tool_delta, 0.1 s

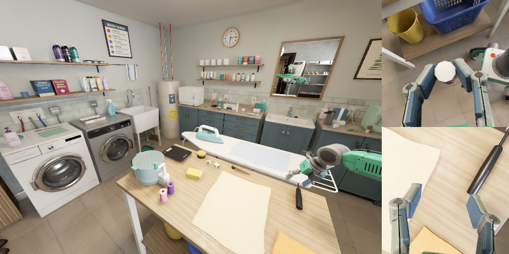R 511 493 506, -13 93 35, 92 24 -32, 65. L -313 524 64, 50 71 50, 70 0 -71, 27. Base. Head -20 22. Camera 1522, 0 38 92, 100 0 0

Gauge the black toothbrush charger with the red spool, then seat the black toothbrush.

R507531529488496508500 L500500500500500500473
